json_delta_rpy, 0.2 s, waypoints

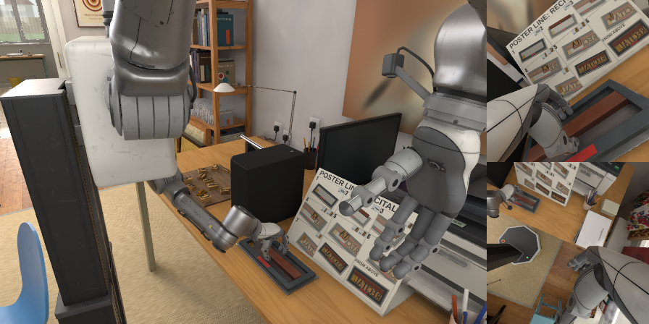R 278 -504 527, -79 1 -61, 61 0 -79, 104, tips 9 -10 133, 25 112 135, 7 113 135, -11 113 131. L 450 26 29, 17 4 -98, -96 -21 -18, 44, tips 14 -21 134, 26 -80 135, 7 -80 135, -11 -44 70. Base. Camera 30 -735 750, 34 85 -40, 93 -37 0

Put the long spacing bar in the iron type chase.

{"right": {"position": {"x": 0.3, "y": -0.1, "z": -0.1}, "thumb": {"thumb_x": 0.0, "thumb_y": 0.1, "thumb_z": 0.0}, "index": {"index_x": 0.0, "index_y": -0.1, "index_z": 0.0}, "middle": {"middle_x": 0.0, "middle_y": -0.1, "middle_z": 0.0}, "ring": {"ring_x": 0.0, "ring_y": -0.1, "ring_z": 0.0}}, "left": {"position": {"x": 4.7, "y": 0.3, "z": 2.0}, "rotation": {"roll": 0.6, "pitch": -3.3, "yaw": -0.5}, "thumb": {"thumb_x": 0.2, "thumb_y": 0.8, "thumb_z": -0.2}, "middle": {"middle_x": -0.2, "middle_y": 0.1, "middle_z": 0.0}, "ring": {"ring_x": 0.0, "ring_y": 0.3, "ring_z": 0.7}}, "base": {"forward": 0.1, "left": 0.0, "turn_left": 0.0}}
